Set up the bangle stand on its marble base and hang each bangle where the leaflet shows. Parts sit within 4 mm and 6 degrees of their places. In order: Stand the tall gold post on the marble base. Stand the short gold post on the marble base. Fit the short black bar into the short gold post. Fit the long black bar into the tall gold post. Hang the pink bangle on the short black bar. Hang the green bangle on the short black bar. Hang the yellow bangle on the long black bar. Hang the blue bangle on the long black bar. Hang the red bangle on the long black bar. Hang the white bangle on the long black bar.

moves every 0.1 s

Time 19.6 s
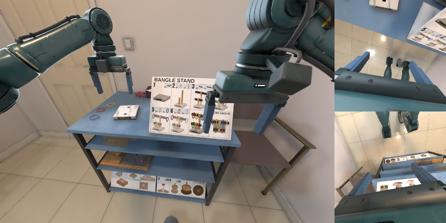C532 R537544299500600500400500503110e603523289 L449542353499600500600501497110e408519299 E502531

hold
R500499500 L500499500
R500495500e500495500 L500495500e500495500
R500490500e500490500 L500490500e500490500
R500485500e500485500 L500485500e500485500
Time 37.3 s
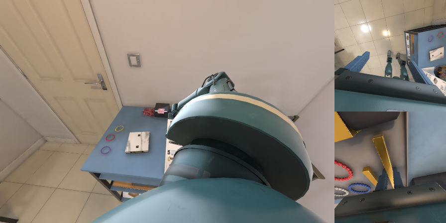C540 R517659403504594534401500511015e551550352 L365538245499600500551501586110e392516182 E441540

R499488500499501501500
R499478499498503502500
R496477495495506506500
R492482491491509509500
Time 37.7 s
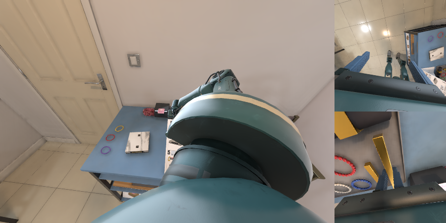C540 R517653402503595532401498514015e555547351 L365538245499600500551501586110e392516182 E441540

R489485488489511511500
R486485486489511512500
R484484483489511512500
R482484482489510512500
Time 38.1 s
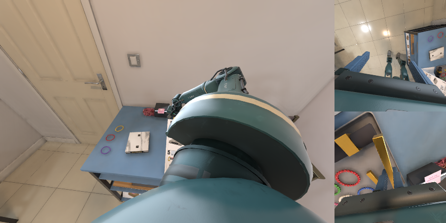C540 R511646396489598516407484533015e559544349 L365538245499600500551501586110e392516182 E441540

R479484481490510512500
R477484480489511512500
R476485480489511511500
R476485481489510511500
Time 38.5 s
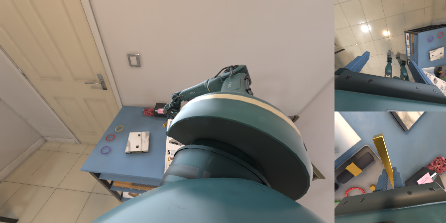C540 R501639388474596504417476550015e562542348 L365538245499600500551501586110e392516182 E441540

R474485481489510512500
R473485482489511512500
R472486483489510512500
R472486484490510512500
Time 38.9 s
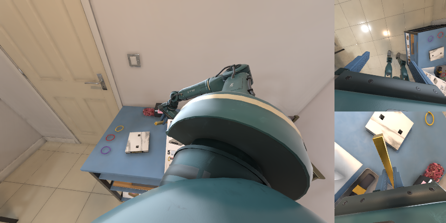C540 R490633380458590494430472566015e563541347 L365538245499600500551501586110e392516182 E441540

R471487485490510513500
R471488487489510513500
R472489488489510512500
R472490489489510512500
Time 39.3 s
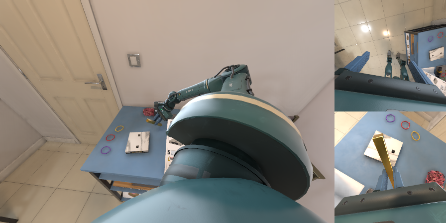C540 R478628375441580489447472580015e562542348 L365538245499600500551501586110e392516182 E441540

R471490490489510512500
R472491493489510512500
R474492494489510513500
R475494495489510513500
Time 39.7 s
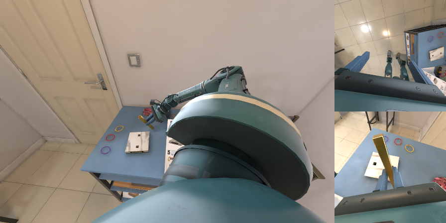C540 R466625371426566487464478591015e559544349 L365538245499600500551501586110e392516182 E441540

R476494496489510513500
R477495498489509512500
R480496499489510512500
R482497499488510513500
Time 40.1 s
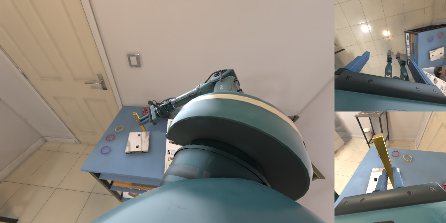C540 R457623370414550489480488597015e555547351 L365538245499600500551501586110e392516182 E441540

R485499500489509512500e488510504
R488501501490508510500e489509503
R492504502493506507500e491509502
R497509501496504504500e494507501
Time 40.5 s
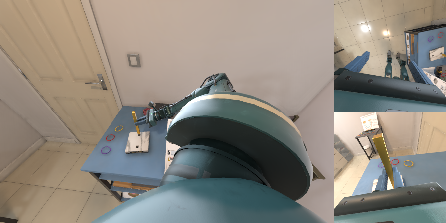C540 R452625370407536493492500600015e551552352 L365539245499600500551501586110e392516182 E441540

R499507500
R500503500500500501500
R500500500
hold
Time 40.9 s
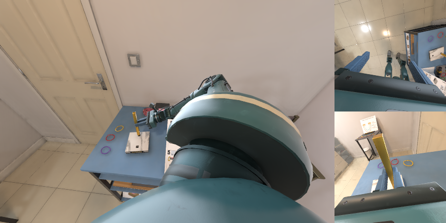C540 R452626370406534493493501600015e549553352 L365538245499600500551501586110e392516182 E441540

hold
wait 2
R500501500
R500503501500501499500
R499505502501501499500
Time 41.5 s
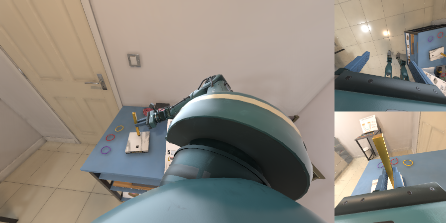C540 R451627371407535494494501600015e549553352 L365538245499600500551501586110e392516182 E441540

R499506502501501499500
R500506502
R500506502500500499500
R500505501
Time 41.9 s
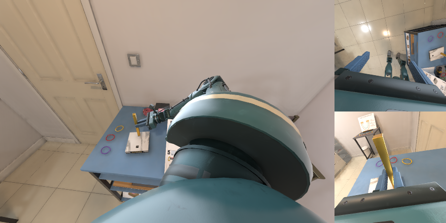C540 R451630372407536495494500600015e548554353 L365538245499600500551501586110e392516182 E441540

R499505500
R500506500
R500506500
R501506500
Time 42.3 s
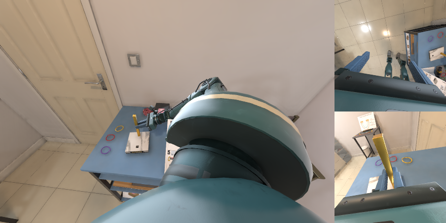C540 R451632372407536495494500600015e546556353 L365538245499600500551501586110e392516182 E441540

R500506499
R500506499
R500506500
R500505500
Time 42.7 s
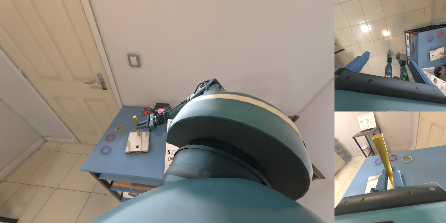C540 R451635372407536495494500600015e545557353 L365538245499600500551501586110e392516182 E441540

R500505500
R500504499
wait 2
R500500500
hold
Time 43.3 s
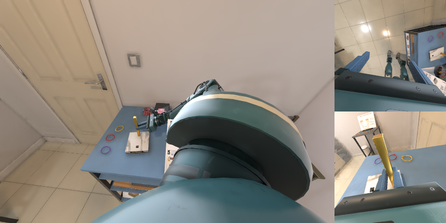C540 R451635372407536495494500600015e545558353 L365538245499600500551501586110e392516182 E441540

hold
hold
R500500500500500500513
hold
hold
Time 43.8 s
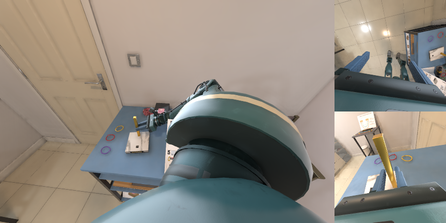C540 R451636372407536495494500600028e545558353 L365538245499600500551501586110e392516182 E441540

hold
hold
R500501500
R502501500
R511496501
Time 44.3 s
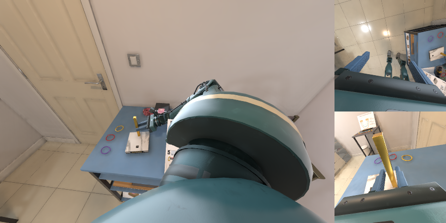C540 R452636372407536495494500600028e545558353 L365538245499600500551501586110e392516182 E441540

R521490503501499499500
R523491503505496495500
R519497501509493491500
R518501501511491488500
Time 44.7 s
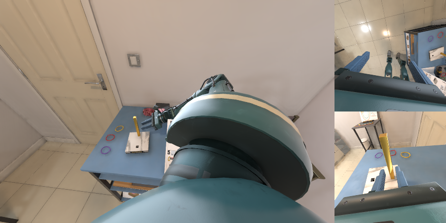C540 R460633372410543493489494599028e551552352 L365538245499600500551501586110e392516182 E441540

R518503503512490487500
R519504505512490488500
R520505505511491488500
R521506506511491487500
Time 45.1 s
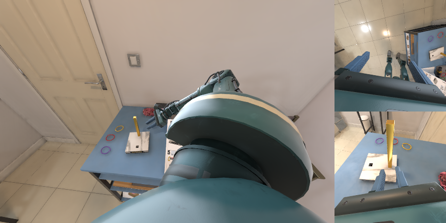C540 R469635374422562490471479594028e554548351 L365538245499600500551501586110e392516182 E441540

R522506507512491487500
R523507507512491488500
R524507508511491488500
R524508508511490487500
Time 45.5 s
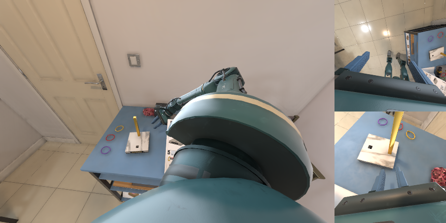C540 R479637378435576492455471584028e558545350 L365538245499600500551501586110e392516182 E441540

R525508509512490487500
R526508509512491488500
R527507510512491488500
R527507511511491488500
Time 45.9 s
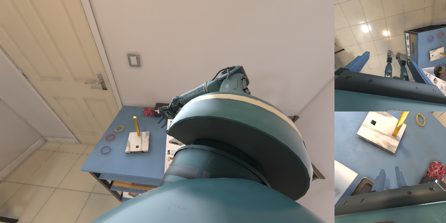C540 R490640382451587498438467572028e561543348 L365538245499600500551501586110e392516182 E441540

R526507511511491488500
R527507511512491487500
R528507511512491487500
R528507512512491488500
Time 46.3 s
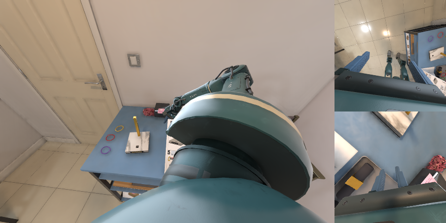C540 R501643386467594507424468557028e563542347 L365538245499600500551501586110e392516182 E441540

R527506512511491488500
R528506512512491488500
R528505511512491488500
R528505511512491487500
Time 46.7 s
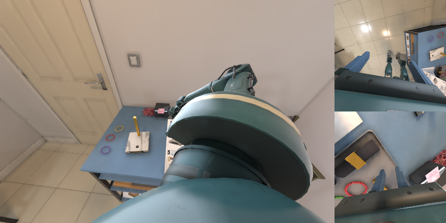C540 R513645391481596520412474541028e565541346 L365538245499600500551501586110e392516182 E441540

R527504512511491487500
R526505512511491488500
R525504512512491488500
R523504511512491488500
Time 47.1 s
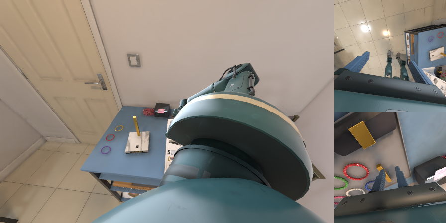C540 R522647395493594532405484527028e566540346 L365538245499600500551501586110e392516182 E441540

R522504511512491488500
R517505510511492488500
R513505509510493489500
R508507508507495493500
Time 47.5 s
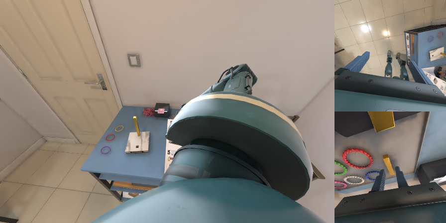C540 R530649400504588548401498512028e565541346 L365538245499600500551501586110e392516182 E441540

R504509506504497496500
R502508503502498498500
R501504501
hold
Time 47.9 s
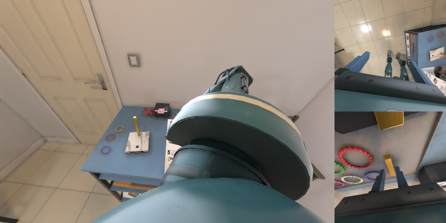C540 R531652401505586550400500510028e562543347 L365538245499600500551501586110e392516182 E441540

hold
hold
R500506501
R500513502500500501500
R500515503
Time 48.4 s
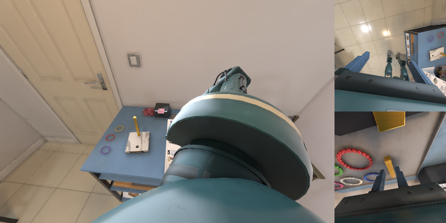C540 R531654401505586550400500510028e561545348 L365538245499600500551501586110e392516182 E441540

R500513503
R500509502
R500506501
R500503501
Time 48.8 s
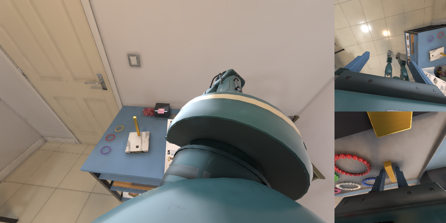C540 R531658402505587550401499510028e558547349 L365538245499600500551501586110e392516182 E441540

hold
hold
hold
R500502500500500500472
hold
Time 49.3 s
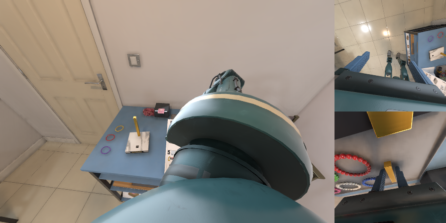C540 R531658402505586550401500510025e558547350 L365538245499600500551501586110e392516183 E441540

hold
hold
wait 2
R498501500
hold
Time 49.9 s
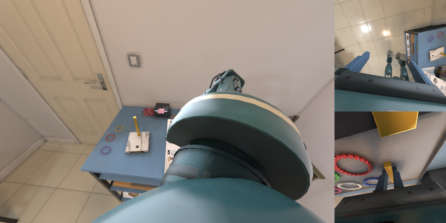C540 R531658402505586550401500510015e558547350 L365538245499600500551501586110e392516183 E441540

R498494500500501501500
R498483500499502502500
R499478501499505505500
R499481500498510510500
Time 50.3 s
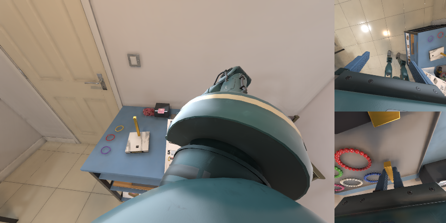C540 R530652402503587549401495516015e561544348 L365538245499600500551501586110e392516182 E441540

R498487499497513512500
R499489499497515513500
R497490499497515513500
R497491499497515513500
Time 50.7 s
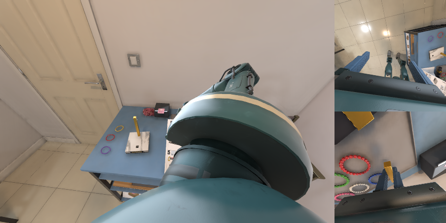C540 R529647402496589545410478537015e565540346 L365538245499600500551501586110e392516182 E441540

R497491499497515513500e510497494 Le500499500
R497491499497515512500
R496490499498515512500
R497491498497515512500
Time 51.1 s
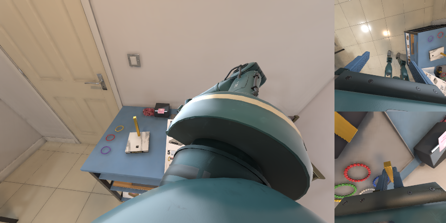C540 R528644401490590543426465557015e569539343 L365538245499600500551501586110e392516182 E441540

R496490498497515513500
R496490499498515512500
R495490499498515512500
R494490499497515512500
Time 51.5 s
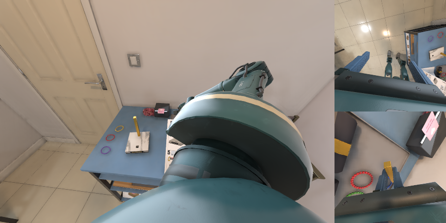C540 R526640401483589542448456573015e572537341 L365538245499600500551501586110e392516182 E441540

R494489499497515512500
R494489499498515512500
R494490499498516512500
R493490499498516511500
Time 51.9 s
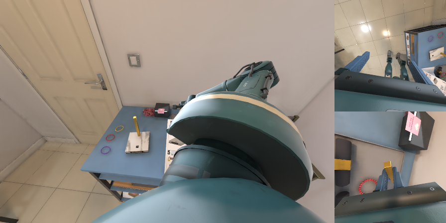C540 R523635400478587544474452584015e575537339 L365538245499600500551501586110e392516182 E441540

R493489499498516511500e507503494
R492490498497516511500e507504494
R492490498497516511500e507504494
R491489498498516512500
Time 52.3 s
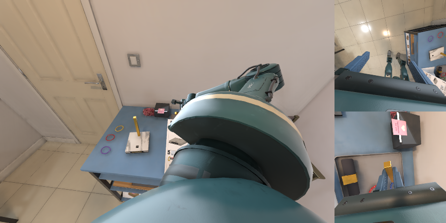C540 R520631400475586545499453588015e578538336 L365538245499600500551501586110e392516182 E441540

R490489499498516511500
R490490498498516511500
R489490498498516511500
R489490497498516511500
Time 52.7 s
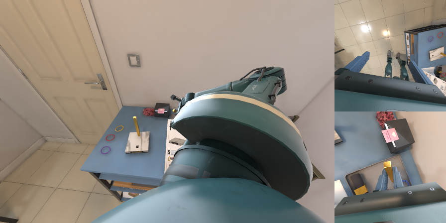C540 R515626399472582550531459586015e580539334 L365538245499600500551501586110e392516182 E441540

R491492498498513508500
R495496499
hold
R500500500500500500500
hold
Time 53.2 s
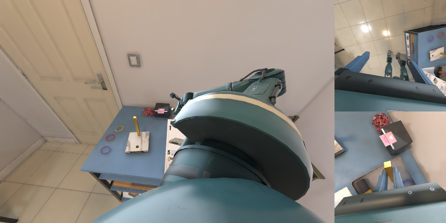C540 R513625398472581551540462583015e580540334 L365538245499600500551501586110e392516182 E441540

R497497499500504502500
R492494498499510506500
R487491496498515509500e501510498
R485491496498517510500
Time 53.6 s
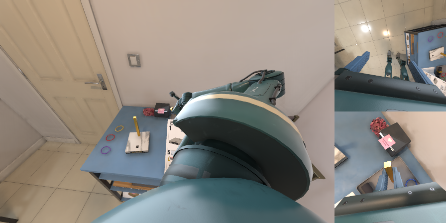C540 R511623398472580553550465579015e581542333 L365538245499600500551501586110e392516182 E441540

R484490495499517511500
R483491494499517510500
R481492493498517510500
R479492492498517510500
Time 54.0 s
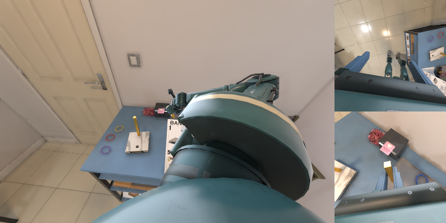C540 R503619395475578558575478562015e579545335 L365538245499600500551501586110e392516182 E441540

R478493491499518509500
R477494489499518509500e480495518
R474495486499518509500e474491522
R471497483500518509500
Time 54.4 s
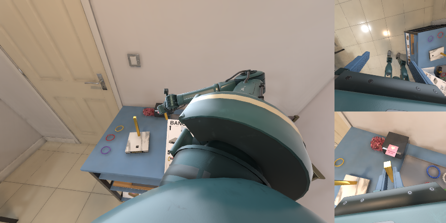C540 R495617391479576562589489544015e570544342 L365538245499600500551501586110e392516182 E441540

R468499479501518508500
R465501475501518508500
R463503470502518508500
R461506465503517506500
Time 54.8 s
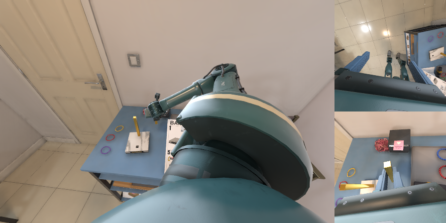C540 R479617380489573568599500516015e550542353 L365538245499600500551501586110e392516182 E441540

R461510461505514504500
R463513459506511503500
R466516458508507502500
R468519458510504500500e425523491
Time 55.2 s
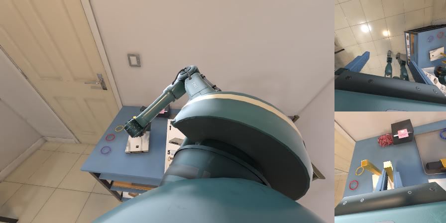C540 R464622364498566575600504500015e519547357 L365538245499600500551501586110e392516182 E441540

R473522462512500498500e430526483
R478525467513495496500
R485524477510494496500
R492521488506495498500
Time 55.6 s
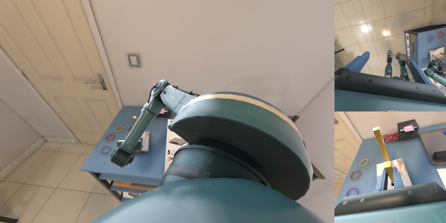C540 R455632350497552585600499504015e495559349 L365538245499600500551501586110e393516182 E441540

R497515496
R500508499501499500500
R500503500
hold
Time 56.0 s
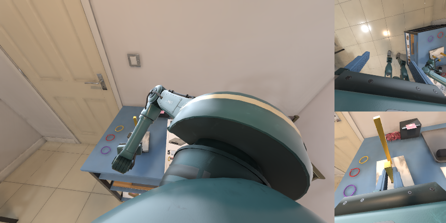C540 R454636349495550587600499506015e493562347 L365538245499600500551501586110e392516182 E441540

hold
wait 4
R499501500500499500500
R498503500
R499504500
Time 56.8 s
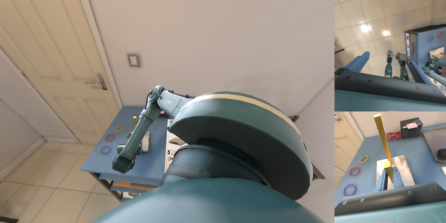C540 R453637349495550587600499507015e492563347 L365538245499600500551501586110e392516182 E441540

R500505500
R500506500
R500506500
R500506500
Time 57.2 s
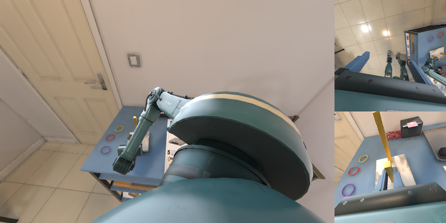C540 R453639350495549587600499507015e492564346 L365538245499600500551501586110e392516182 E441540

R500507499
R500509499499499500500
R500508499
R500506499
